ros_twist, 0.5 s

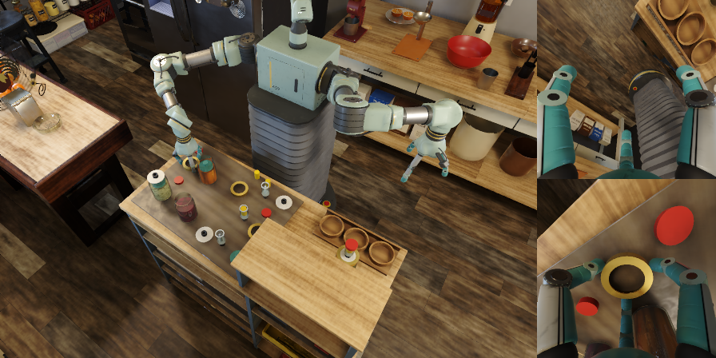R 454 -259 25, 0 0 -100, -46 89 0, 72, tips 0 -43 147, 38 22 147, -38 22 146. L 163 586 281, 0 0 -100, 96 -27 0, 142, tips 0 82 147, 71 -41 147, -71 -41 147. Base. Camera 1094 626 1221, -50 -36 -79, -57 82 -1

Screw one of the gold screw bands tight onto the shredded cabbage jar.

right_twist: {linear: {x: 0.001, y: -0.001, z: 0.025}, angular: {x: 0.00, y: 0.00, z: 0.00}}
right_gripper: {position: 0.052}
right_thumb: {thumb_x: 0.000, thumb_y: 0.056, thumb_z: -0.020}
right_index: {index_x: -0.071, index_y: -0.040, index_z: -0.034}
right_middle: {middle_x: 0.070, middle_y: -0.040, middle_z: -0.034}
left_twist: {linear: {x: 0.000, y: 0.000, z: 0.000}, angular: {x: 0.00, y: 0.00, z: 0.00}}
left_gripper: {position: 0.142}
left_thumb: {thumb_x: 0.000, thumb_y: 0.000, thumb_z: 0.000}
left_index: {index_x: 0.000, index_y: 0.000, index_z: 0.000}
left_middle: {middle_x: 0.000, middle_y: 0.000, middle_z: 0.000}
cmd_vel: {linear: {x: 0.000, y: 0.000}, angular: {z: 0.000}}
